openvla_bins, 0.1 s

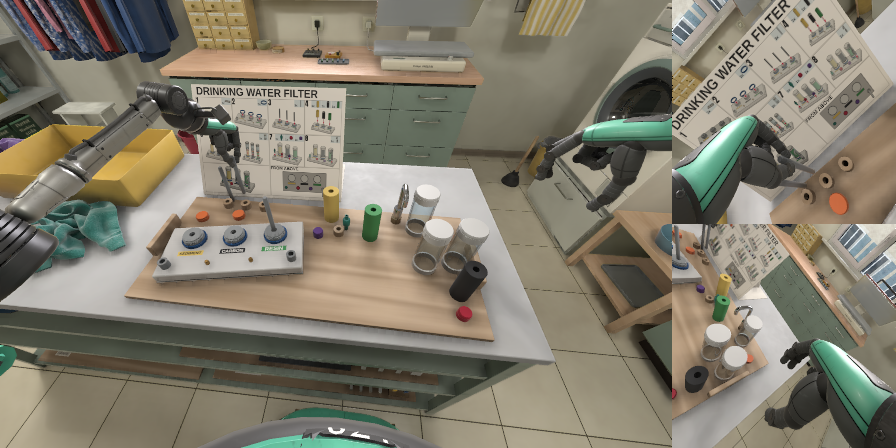R 381 -60 419, 0 66 75, -39 -69 61, 68, tips 15 5 124, 24 89 125, 6 89 125, -10 40 66, -22 39 60. L -269 -168 675, 1 68 74, -29 71 -65, 0, tips 15 -36 124, 16 -56 125, 6 -44 68, -10 -40 60, -21 -40 55. Base. Head 7 45. Camera 1391, -1 -68 -74

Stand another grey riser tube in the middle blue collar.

128 128 128 128 128 128 182 128 128 128 128 128 128 128 128 128 128 128 128 128 128 128 128 128 128 128 128 128 0 128 128 128 128 128 128 128 128 128 128 127 128 128 128 128 128 128 128 128 128
